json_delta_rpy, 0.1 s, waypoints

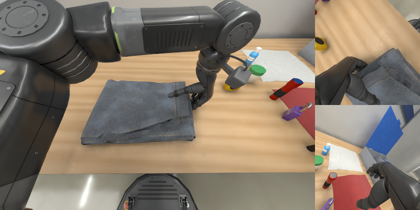R 400 -528 202, 24 -20 -95, 73 -61 31, 78, tips 15 0 124, 21 93 126, 4 93 125, -13 93 122, -27 92 108. L 447 -90 48, 1 64 -77, 1 77 64, 96, tips 15 9 124, 21 -103 125, 4 -102 125, -13 -103 122, -27 -100 105. Base. Head 0 38. Camera 230 -3 348, 56 0 -83, 0 -100 0

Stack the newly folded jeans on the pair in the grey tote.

{"right": {"position": {"x": 0.3, "y": 0.0, "z": -0.1}, "rotation": {"roll": 0.3, "pitch": 0.3, "yaw": 0.7}, "thumb": {"thumb_x": 0.1, "thumb_y": 0.1, "thumb_z": 0.0}, "index": {"index_x": 0.0, "index_y": 0.2, "index_z": 0.0}, "middle": {"middle_x": 0.0, "middle_y": 0.2, "middle_z": 0.0}, "ring": {"ring_x": 0.0, "ring_y": 0.2, "ring_z": 0.0}, "little": {"little_x": -0.6, "little_y": 2.8, "little_z": -1.2}}, "left": {"position": {"x": 0.0, "y": 18.0, "z": 0.0}, "rotation": {"roll": -0.5, "pitch": 0.1, "yaw": 0.3}, "thumb": {"thumb_x": 0.1, "thumb_y": 0.1, "thumb_z": 0.6}, "index": {"index_x": 0.0, "index_y": 0.0, "index_z": 0.2}, "middle": {"middle_x": 0.1, "middle_y": -0.1, "middle_z": 0.0}, "ring": {"ring_x": 0.0, "ring_y": -0.2, "ring_z": 0.0}, "little": {"little_x": -0.3, "little_y": -1.8, "little_z": -0.4}}, "base": {"forward": 0.0, "left": -0.3, "turn_left": 0.0}, "head": {"pan": 0.1, "tilt": 0.0}}
